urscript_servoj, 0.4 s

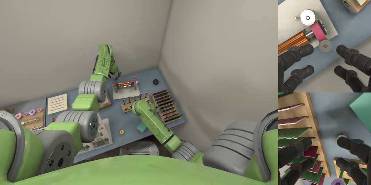R joints -39 -29 43 74 117 112 84, 377 -104 83, 24 -39 -89, -10 90 -42, 36, tips 18 -26 147, 18 26 146, -18 26 147, -18 -26 147. L joints 0 33 24 29 147 105 34, 640 199 150, 0 0 -100, 38 93 0, 33, tips 19 25 147, 18 -24 147, -18 -24 146, -18 24 147. Torso joints 847. Base. Head 0 62. Camera 98 0 895, 47 0 -88, 0 -100 0
servoj([-0.6842, -0.4976, 0.7493, 1.2920, 2.0336, 1.9514, 1.4598]) # right
rq_move(181) # right
set_thumb([0.018, -0.026, 0.147]) # right
set_index([0.018, 0.026, 0.146]) # right
set_middle([-0.018, 0.026, 0.147]) # right
set_ring([-0.018, -0.026, 0.147]) # right
servoj([0.0037, 0.5838, 0.4258, 0.5112, 2.5646, 1.8351, 0.5988]) # left
rq_move(189) # left
set_thumb([0.019, 0.025, 0.147]) # left
set_index([0.018, -0.024, 0.147]) # left
set_middle([-0.018, -0.024, 0.146]) # left
set_ring([-0.018, 0.024, 0.147]) # left
set_torso([0.847])
set_base([0.000, 0.000, 0.0000])
set_head([-0.0004, 1.0813])

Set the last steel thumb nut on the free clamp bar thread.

servoj([-0.7747, -0.3631, 0.5584, 1.2767, 1.8946, 1.9256, 2.2954]) # right
rq_move(182) # right
set_ring([-0.018, -0.026, 0.146]) # right
rq_move(190) # left
set_thumb([0.019, 0.025, 0.146]) # left
set_index([0.018, -0.025, 0.147]) # left
set_base([0.000, 0.000, 0.0002])
